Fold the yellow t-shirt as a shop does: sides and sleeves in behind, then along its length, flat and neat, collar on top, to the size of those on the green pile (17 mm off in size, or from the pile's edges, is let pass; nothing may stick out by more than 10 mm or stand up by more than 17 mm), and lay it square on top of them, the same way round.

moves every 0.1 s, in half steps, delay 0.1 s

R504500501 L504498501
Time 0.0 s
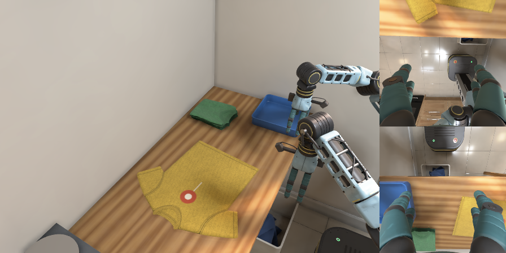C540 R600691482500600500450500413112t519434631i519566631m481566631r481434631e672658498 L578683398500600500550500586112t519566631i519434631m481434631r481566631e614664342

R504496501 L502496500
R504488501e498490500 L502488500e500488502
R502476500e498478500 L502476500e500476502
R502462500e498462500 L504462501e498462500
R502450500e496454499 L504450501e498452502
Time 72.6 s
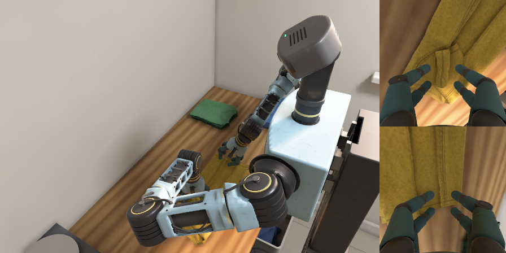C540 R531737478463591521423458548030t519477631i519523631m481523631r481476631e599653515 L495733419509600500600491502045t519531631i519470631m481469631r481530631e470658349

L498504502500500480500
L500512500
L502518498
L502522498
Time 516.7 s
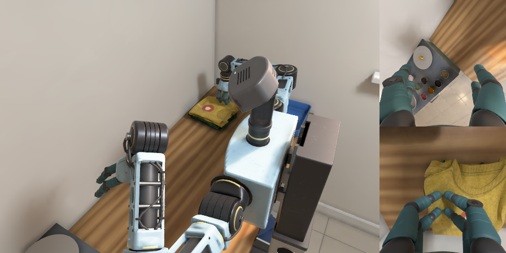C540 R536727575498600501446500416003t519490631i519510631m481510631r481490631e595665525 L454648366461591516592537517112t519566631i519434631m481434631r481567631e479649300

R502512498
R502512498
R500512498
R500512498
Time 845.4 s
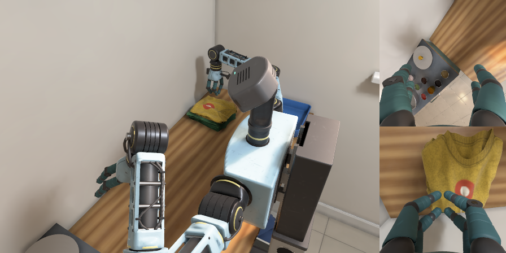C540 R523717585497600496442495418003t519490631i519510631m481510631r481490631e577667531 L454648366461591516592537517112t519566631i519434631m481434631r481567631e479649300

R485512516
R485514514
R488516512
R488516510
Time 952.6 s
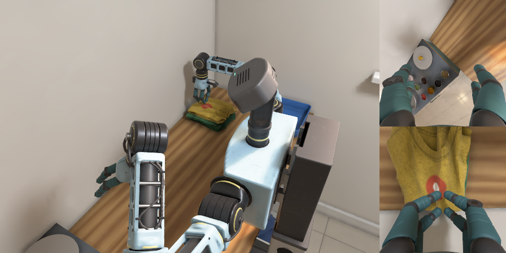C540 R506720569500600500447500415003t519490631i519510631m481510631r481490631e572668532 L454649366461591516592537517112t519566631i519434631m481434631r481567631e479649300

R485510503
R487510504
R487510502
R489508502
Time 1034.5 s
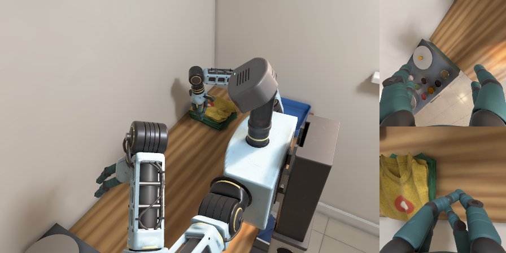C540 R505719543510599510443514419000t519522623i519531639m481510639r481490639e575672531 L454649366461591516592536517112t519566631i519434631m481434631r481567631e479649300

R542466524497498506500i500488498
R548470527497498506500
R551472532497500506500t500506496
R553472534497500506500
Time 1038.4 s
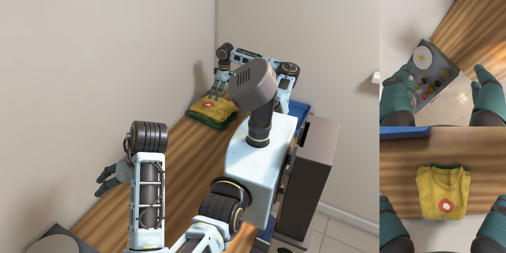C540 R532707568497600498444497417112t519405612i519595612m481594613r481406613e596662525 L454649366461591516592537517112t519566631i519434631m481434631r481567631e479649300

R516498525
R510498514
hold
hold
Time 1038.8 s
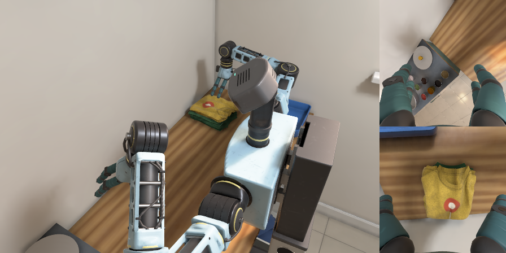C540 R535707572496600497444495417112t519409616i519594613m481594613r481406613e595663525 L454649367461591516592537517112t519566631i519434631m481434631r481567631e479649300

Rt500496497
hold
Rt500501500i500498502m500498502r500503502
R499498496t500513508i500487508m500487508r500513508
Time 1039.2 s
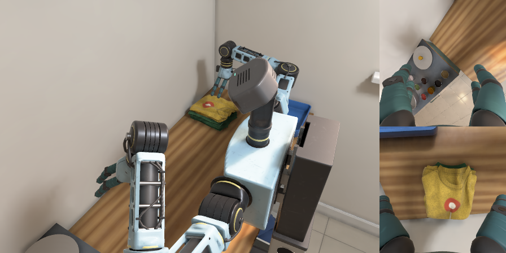C540 R535707572496600497444495417112t519406613i519594613m481594613r481406613e595663525 L454649366461591516592537517112t519566631i519434631m481434631r481567631e479649300

R493498493t500513508i500487508m500487508r500513509
R488498490502500498500t500513508r500513508
R486500489t500512508i500490506m500490506r500512508
R484500489505500497500t500512508i500489507m500489507r500511507
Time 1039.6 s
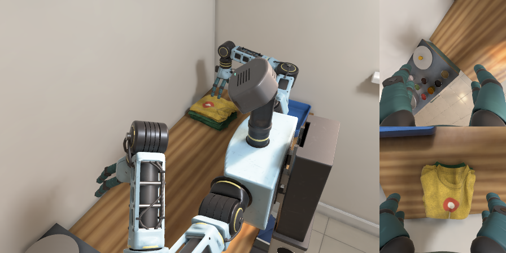C540 R533707571497600498444496417112t519421623i519582621m481582621r481420622e595663526 L454649366461591516592537517112t519566631i519434631m481434631r481567631e479649300

R484500487t500511507i500488508m500488508r500513508
R482500487505500497500t500512504i500487507m500487507r500513505
R482500487505500497500t500512502i500487504m500487504r500513503
R480502486505500497500t500512500i500488502m500487502r500511501
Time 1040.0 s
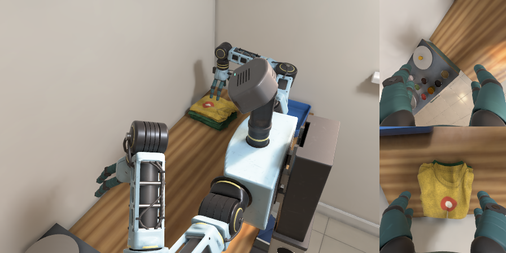C540 R530708570498600500444499417112t519436631i519569629m481569630r481434630e593663526 L454649366461591516592537517112t519566631i519434631m481434631r481567631e479649300

R479504484505500497500t500512500i500488501m500488501r500513500
R478504486505500497500t500512500i500487500m500487500r500512500
R478504486505500497500t500512500i500487500m500488500r500512500
R478506486505500497500t500512500i500488500m500488500r500512500
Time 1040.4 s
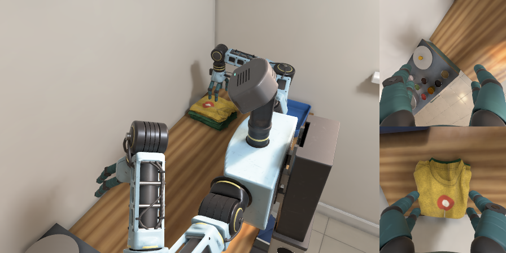C540 R527708568501600503444502417087t519451631i519554631m481554631r481448631e591664527 L454649366461591516592537517112t519566631i519434631m481434631r481567631e479649300

R479506484505500497500t500512500i500488500m500488500r500512500
R481506484505500497500t500512500i500488500m500488500r500512500
R479506484505500497500t500512500i500488500m500488500r500512500
R478508486505500495500t500512500i500488500m500488500r500512500
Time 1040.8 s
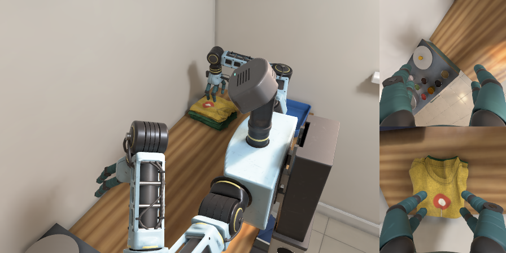C540 R523710565503600505444506417058t519465631i519540631m481540631r481462631e589665528 L454649366461591516592537517112t519566631i519434631m481434631r481567631e479649300

R478508486505500495500t500512500i500488500m500488500r500512500
R478510486507500497500t500505500i500488500m500488500r500512500
R478510486507500497500t500504500i500489500m500489500r500505500
R478510486507500497500t500502500i500495500m500495500r500505500
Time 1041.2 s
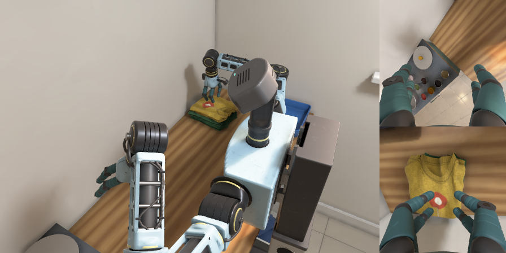C540 R519711563505599509445510417034t519477631i519527631m481527631r481475631e586667529 L454649366461591516592537517112t519566631i519434631m481434631r481567631e479649300

R476510486505500497500r500502500
R476512486505500497500t500508498i500490497m500490497r500513497
R474512485505500497500t500501500i500498500m500498500r500502500
R474514485507500495500t500499500
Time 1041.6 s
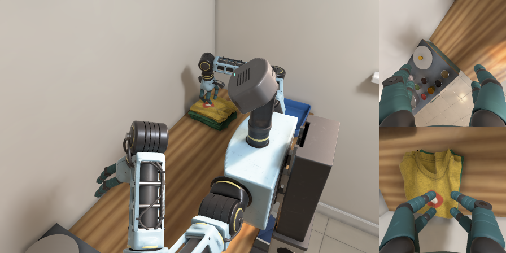C540 R515713561508599512445514418022t519482630i519520630m481520630r481482630e583668530 L454649366461591516592537517112t519566631i519434631m481434631r481567631e479649300

R476516486
R476518486507500497500
R478520488507500497500
R482520489507500497500
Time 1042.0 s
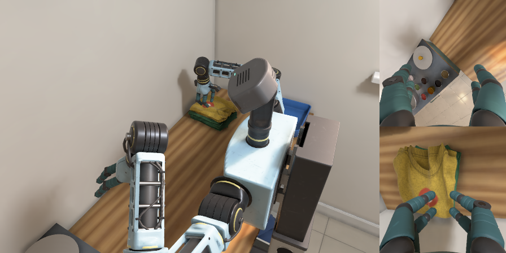C540 R510716559510598515445518418025t519479631i519521631m481521631r481480631e579670531 L454649366461591516592537517112t519566631i519434631m481434631r481567631e479649300

R483520491505500497500
R487518492505500497500
R491518494505500497500
R495516495505500497500
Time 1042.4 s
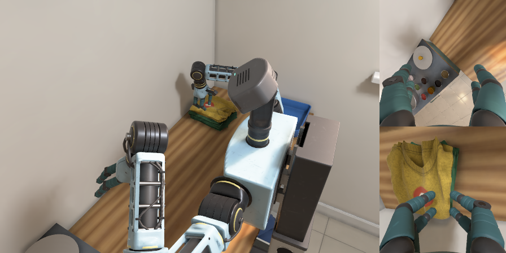C540 R507720558512598518445522419025t519479631i519521631m481521631r481479631e576672531 L454649366461591516592537517112t519566631i519434631m481434631r481567631e479649300

R499516496
R500516498
R502516498
R502516498
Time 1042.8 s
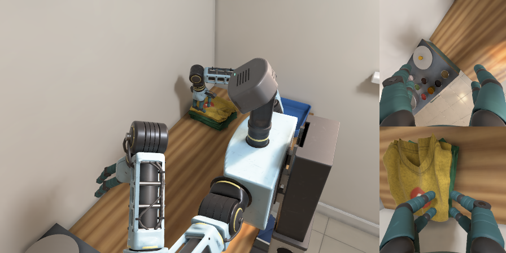C540 R507723557513597520446524419025t519479631i519521631m481521631r481479631e574673531 L454649366461591516592537517112t519566631i519434631m481434631r481567631e479649300

R502514498
R500514498
R500512500
R500510500
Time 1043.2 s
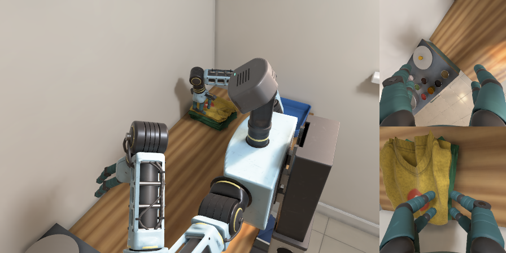C540 R507726557513597520446524419025t519479631i519521631m481521631r481479631e575673531 L454649366461591516592537517112t519566631i519434631m481434631r481567631e479649300

hold
hold
hold
R502498498
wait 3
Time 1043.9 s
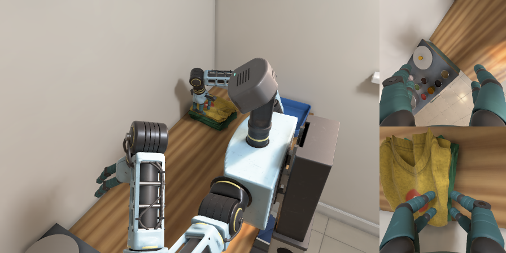C540 R507727558513597520446524419025t519479631i519521631m481521631r481479631e575674531 L454649366461591516592537517112t519566631i519434631m481434631r481567631e479649300

R502502498
R502504498
R502506498498500502500
R502508500
R502508500498500502500
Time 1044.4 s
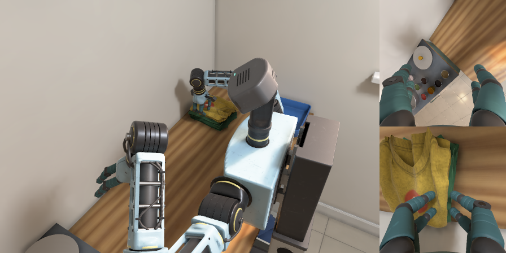C540 R507728557513597519446523419025t519479631i519521631m481521631r481479631e575674531 L454649366461591516592537517112t519566631i519434631m481434631r481567631e479649300

R502508500498500502500
R502508498497500504500
R502508498
R502508500497500504500
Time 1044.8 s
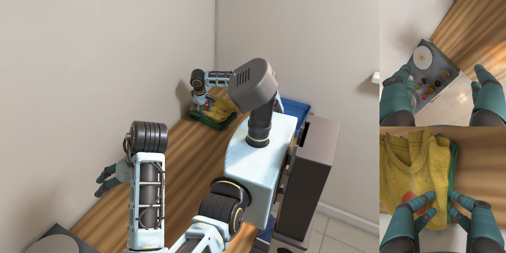C540 R507729558512598518445521419025t519479631i519521631m481521631r481479631e575674531 L454649366461591516592536517112t519566631i519434631m481434631r481567631e479649300

R502508500
R502508500498500502500
R502510500
R504510501
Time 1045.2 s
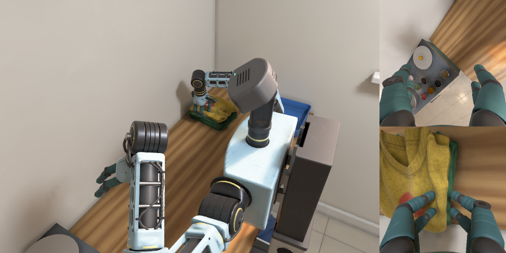C540 R507731558510598516445519419025t519479631i519521631m481521631r481479631e576674531 L454649366461591516592537517112t519566631i519434631m481434631r481567631e479649300

R504508501
R504508501
R502506500
R502506502
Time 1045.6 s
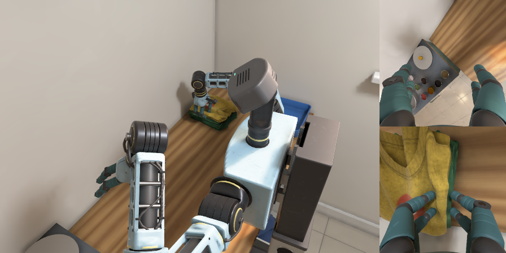C540 R507733558511598516445519419025t519479631i519521631m481521631r481479631e576674531 L454649366461591516592537517112t519566631i519434631m481434631r481567631e479649300

R502506502
R502504500
hold
Rr500499500
hold
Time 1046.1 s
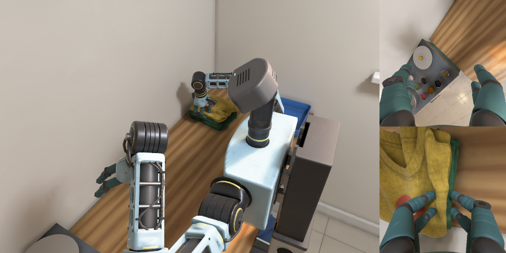C540 R507733558511598516445519419026t519479631i519521631m481521631r481479631e576674531 L454649366461591516592536517112t519566631i519434631m481434631r481567631e479649300

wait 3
Rt500499500
Rt500499501
hold
Rr500499501
hold
Rr500498501
hold
Rt500499500
Rt500501500i500499500m500499500r500501500
R502502500
R504502503500500498500t500503500i500498500m500498500r500503500
R503502505502500498500t500504499i500495499m500495499r500506499
R503502505503500496500t500508497i500489496m500489496r500512496
R502502502505500497500t500512496i500483494m500483494r500517494
R502502502505500497500r500515494
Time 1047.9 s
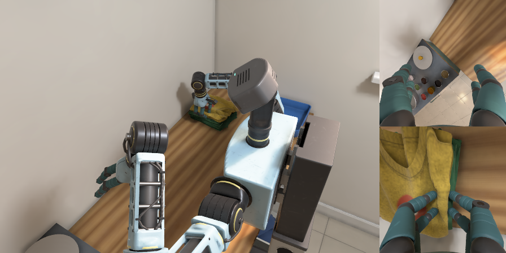C540 R508734559512598517445521419017t519483630i519516630m481516630r481484630e575675531 L454649366461591516592537517112t519566631i519434631m481434631r481567631e479649300

R502502502507500497500t500507498
R502502502507500497500t500506498i500492497m500492497r500510496
R504502503507500495500
R504502503509500494500t500506498m500491497
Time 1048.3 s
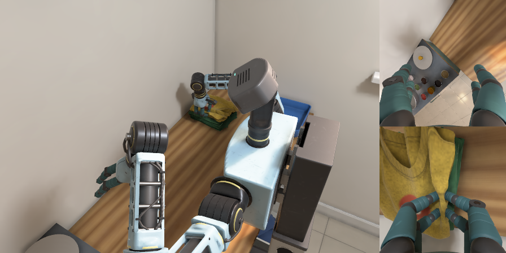C540 R508734560514597521446525420003t519489629i519509628m481509628r481491628e575675531 L454649366461591516592537517112t519566631i519434631m481434631r481567631e479649300

R504502503509500494500i500491497
R504502503512500492500r500510496
R503502505511500494500t500506498
R504502503509500494500t500507498e494496501
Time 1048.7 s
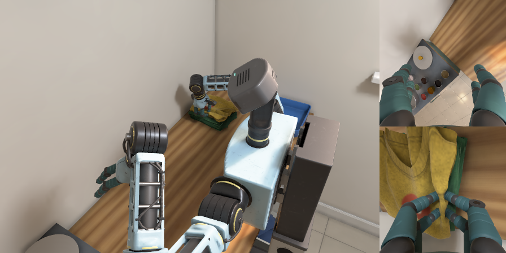C540 R508734560517595526447531421003t519489629i519509628m481509628r481491629e574676531 L453649366461591516592536517112t519566631i519434631m481434631r481567631e479649300

Rm500490496
Ri500491496r500511495
Rt500508497i500490496
hold
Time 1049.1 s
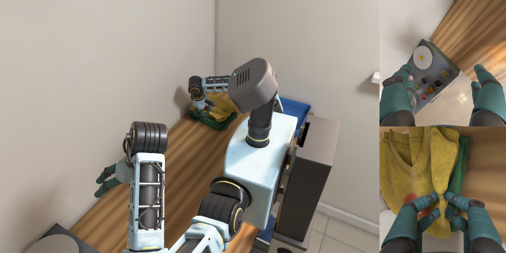C540 R508734560520593529448536422003t519489630i519509628m481509628r481491629e573675531 L453649366461591516592537517112t519566631i519434631m481434631r481567631e479649300

Rr500512495
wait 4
R502500500m500489496
R502498500
R502496500
R502494500
Ri500489496
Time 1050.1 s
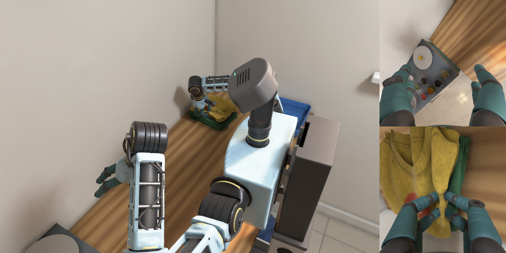C540 R508733561520593529448536422003t519490630i519509628m481508629r481491629e572675531 L453649366461591516592536517112t519566631i519434631m481434631r481567631e479649300

R500496498
hold
R499496496
hold
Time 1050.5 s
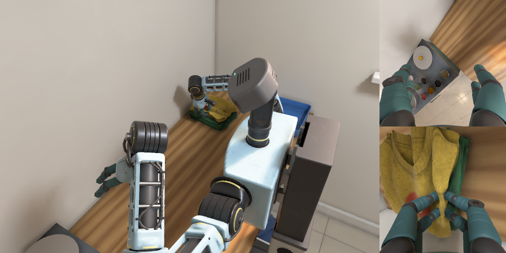C540 R508733560520593529448536422003t519489630i519508629m481508629r481491629e572675531 L454649366461591516592537517112t519566631i519434631m481434631r481567631e479649300

R499498494
R499498494
R497498491
R497498491
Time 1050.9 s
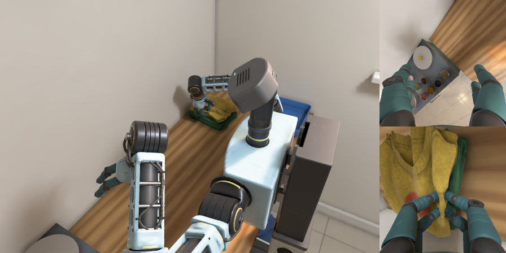C540 R508733560520593529448536422003t519489630i519508629m481508629r481491629e572675531 L454649366461591516592537517112t519566631i519434631m481434631r481567631e479649300

R497498493
hold
hold
hold
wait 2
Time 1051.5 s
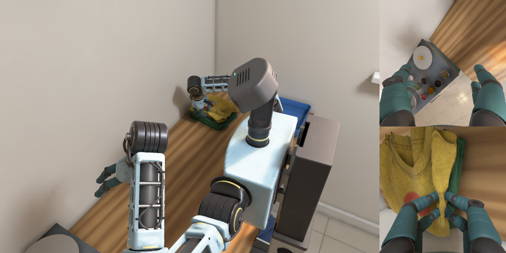C540 R507732559520593529448536422003t519489630i519508629m481508629r481491629e572675531 L454649366461591516592537517112t519566631i519434631m481434631r481567631e479649300

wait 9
R501500496
hold
R499498494
R499498494
R497498493
R497498493
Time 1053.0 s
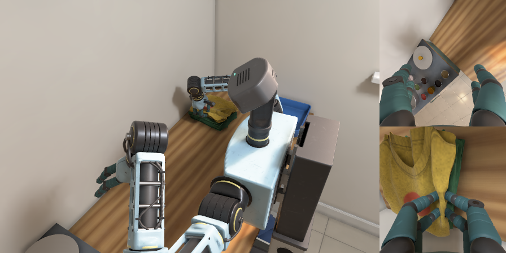C540 R507732558520593529448536422003t519489630i519508629m481508629r481491629e572675531 L454649366461591516592537517112t519566631i519434631m481434631r481567631e479649300

R497498493
R499498494
hold
R499498496
